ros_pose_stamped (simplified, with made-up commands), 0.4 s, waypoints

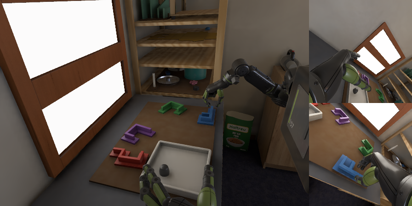R 336 -383 84, 1 0 -100, 100 -3 1, 25, tips 15 26 124, 23 67 125, 6 67 125, -10 40 66, -22 39 60. L 378 281 284, 36 -93 -4, -93 -36 -8, 96, tips 15 12 123, 21 -106 124, 4 -106 125, -13 -107 122, -28 -104 102. Base. Camera 321 544 570, 30 -84 -46, -95 -31 -6
right_pose: {position: {x: 0.3360, y: -0.3827, z: 0.0841}, orientation: {x: 0.719, y: 0.695, z: 0.002, w: 0.002}}
right_gripper: {position: 0.0254}
right_thumb: {thumb_x: 0.0152, thumb_y: 0.0265, thumb_z: 0.1241}
right_index: {index_x: 0.0233, index_y: 0.0668, index_z: 0.1250}
right_middle: {middle_x: 0.0059, middle_y: 0.0671, middle_z: 0.1249}
right_ring: {ring_x: -0.0099, ring_y: 0.0403, ring_z: 0.0664}
right_little: {little_x: -0.0216, little_y: 0.0391, little_z: 0.0601}
left_pose: {position: {x: 0.3777, y: 0.2814, z: 0.2841}, orientation: {x: 0.579, y: -0.431, z: 0.586, w: 0.368}}
left_gripper: {position: 0.0960}
left_thumb: {thumb_x: 0.0150, thumb_y: 0.0120, thumb_z: 0.1231}
left_index: {index_x: 0.0211, index_y: -0.1057, index_z: 0.1242}
left_middle: {middle_x: 0.0040, middle_y: -0.1062, middle_z: 0.1253}
left_ring: {ring_x: -0.0126, ring_y: -0.1069, ring_z: 0.1215}
left_little: {little_x: -0.0282, little_y: -0.1044, little_z: 0.1022}
base: {forward: 0.0000, left: 0.0000, turn_left: 0.000}

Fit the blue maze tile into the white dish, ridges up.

right_pose: {position: {x: 0.3403, y: -0.3863, z: 0.0381}, orientation: {x: 0.715, y: 0.699, z: -0.003, w: 0.001}}
right_gripper: {position: 0.0257}
right_thumb: {thumb_x: 0.0154, thumb_y: 0.0263, thumb_z: 0.1240}
right_index: {index_x: 0.0233, index_y: 0.0669, index_z: 0.1250}
right_middle: {middle_x: 0.0059, middle_y: 0.0666, middle_z: 0.1250}
right_ring: {ring_x: -0.0097, ring_y: 0.0403, ring_z: 0.0664}
right_little: {little_x: -0.0208, little_y: 0.0387, little_z: 0.0595}
